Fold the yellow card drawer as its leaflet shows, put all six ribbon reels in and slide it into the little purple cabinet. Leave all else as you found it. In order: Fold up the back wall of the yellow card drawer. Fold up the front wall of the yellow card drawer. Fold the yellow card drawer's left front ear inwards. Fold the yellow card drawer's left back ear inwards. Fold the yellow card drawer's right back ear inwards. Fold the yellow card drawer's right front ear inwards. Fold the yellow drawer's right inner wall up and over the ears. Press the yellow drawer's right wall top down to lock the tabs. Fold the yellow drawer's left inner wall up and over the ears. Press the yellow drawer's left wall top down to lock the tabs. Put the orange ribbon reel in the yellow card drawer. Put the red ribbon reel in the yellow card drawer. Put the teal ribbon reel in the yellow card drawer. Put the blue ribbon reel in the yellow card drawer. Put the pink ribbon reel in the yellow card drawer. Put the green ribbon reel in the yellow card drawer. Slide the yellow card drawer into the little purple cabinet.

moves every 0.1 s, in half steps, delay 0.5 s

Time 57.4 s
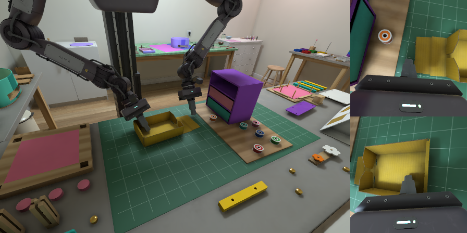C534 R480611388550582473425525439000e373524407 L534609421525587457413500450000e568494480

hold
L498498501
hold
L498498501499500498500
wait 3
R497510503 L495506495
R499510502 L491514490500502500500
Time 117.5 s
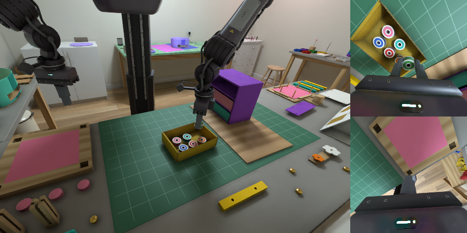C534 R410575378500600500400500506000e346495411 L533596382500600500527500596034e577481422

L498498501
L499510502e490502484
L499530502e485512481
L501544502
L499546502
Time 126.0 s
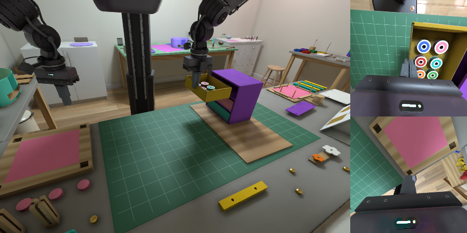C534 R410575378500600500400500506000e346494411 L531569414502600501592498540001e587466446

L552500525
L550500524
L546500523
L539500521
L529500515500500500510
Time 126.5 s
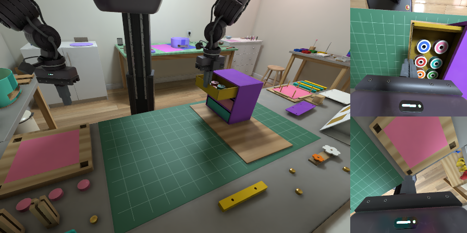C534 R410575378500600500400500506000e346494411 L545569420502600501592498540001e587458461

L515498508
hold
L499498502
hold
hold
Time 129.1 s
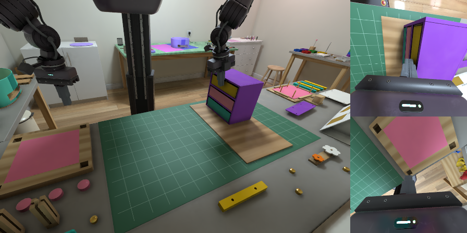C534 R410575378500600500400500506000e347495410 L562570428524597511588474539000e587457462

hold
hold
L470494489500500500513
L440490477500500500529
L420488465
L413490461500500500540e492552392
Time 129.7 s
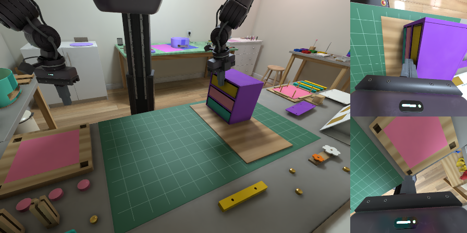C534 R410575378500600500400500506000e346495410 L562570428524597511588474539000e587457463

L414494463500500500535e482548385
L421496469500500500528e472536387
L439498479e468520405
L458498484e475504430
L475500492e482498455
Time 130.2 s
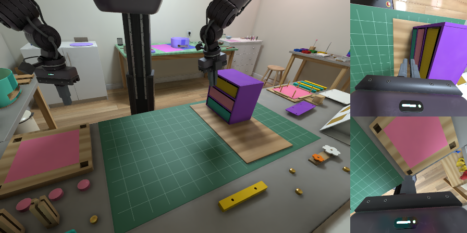C534 R411575378500600500400500506000e347495410 L549568422523597511588474539015e588464451

L487500497500500500500e486500473
Le494498487
hold
hold
hold
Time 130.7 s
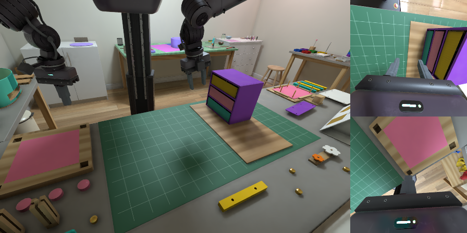C534 R410575378500600500400500506000e346494411 L532568415523597510589474539050e581471425

hold
hold
hold
hold
hold
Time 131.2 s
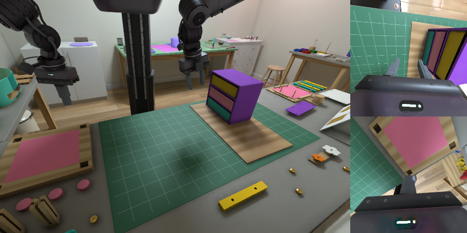C534 R410575378500600500400500506000e346494411 L532568414523597510589474539050e579471422

hold
hold
hold
hold
hold
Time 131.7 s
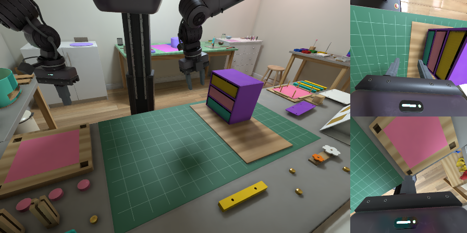C534 R410575378500600500400500506000e346494411 L531568414523597510589474539050e579471422

done
